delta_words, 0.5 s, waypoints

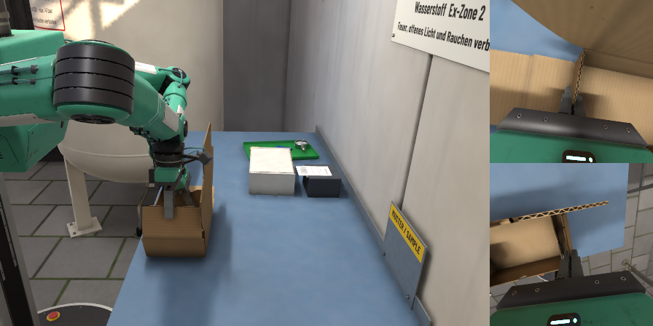R -175 499 832, -2 99 -17, 0 -17 -99, 3. L -154 629 1089, 37 93 0, 1 0 -100, 2. Base. Camera 647, 1 40 92, 100 -2 0

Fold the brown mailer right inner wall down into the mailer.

R up 3 away 31 tipnear 7 ccw 1 open 21 L down 5 away 1 tipaway 0 close 2 B500500500
